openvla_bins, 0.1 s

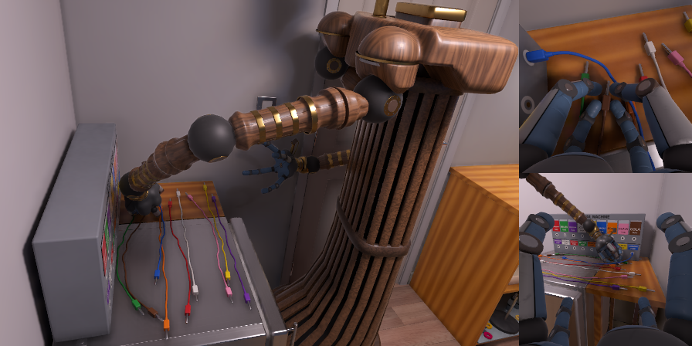R 1 -34 1510, -82 1 -57, -54 31 78, 195, tips 0 -110 179, 109 0 179, 0 109 179, -109 0 179. L -419 116 1407, -12 28 95, 72 -64 28, 26, tips 0 22 179, 22 0 179, 0 -23 179, -24 0 179. Base. Camera 810, 10 -89 -45

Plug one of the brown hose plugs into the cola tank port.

128 128 128 128 128 128 255 128 128 128 128 128 128 128 128 128 128 128 128 128 129 128 128 128 128 24 128 127 128 128 128 128 128 126 129 126 128 128 128 128 128
